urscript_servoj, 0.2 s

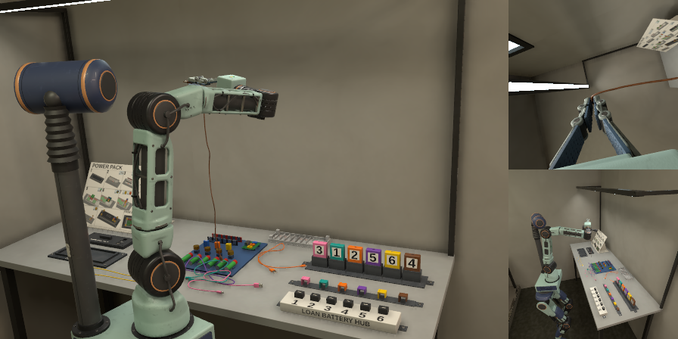R joints 16 1 11 99 99 94 -9, 431 238 1516, 4 98 17, 0 17 -99, 6. Torso joints 360. Base. Camera -633 -887 1644, 73 63 -26, 64 -77 -6
servoj([0.2875, 0.0176, 0.1934, 1.7233, 1.7299, 1.6479, -0.1493])
rq_move(244)
set_torso([0.360])
set_base([0.000, 0.000, 0.0000])

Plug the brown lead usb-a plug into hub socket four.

rq_move(255)
set_base([0.000, 0.000, 0.0001])
